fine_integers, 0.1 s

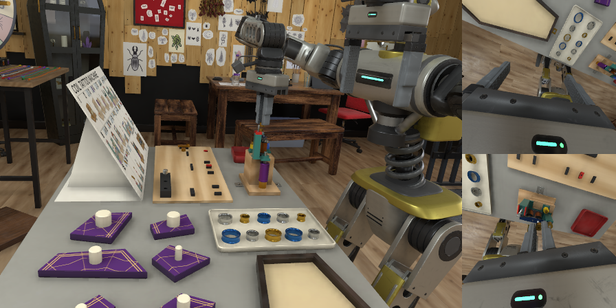R 306 -156 182, 0 -1 -100, 29 -96 1, 12. L 328 252 319, 0 0 -100, 0 -100 0, 110. Base. Camera 728 706 383, -35 -89 -30, -94 35 7
30555,-15552,18156,31024,4612,2,1204,32824,25164,31917,-31411,-6,-10,11000,0,0,0

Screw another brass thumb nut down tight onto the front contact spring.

30294,-15426,17556,31081,5037,-26,0,32831,25156,31919,-31412,-8,-13,11000,-9,3,-1
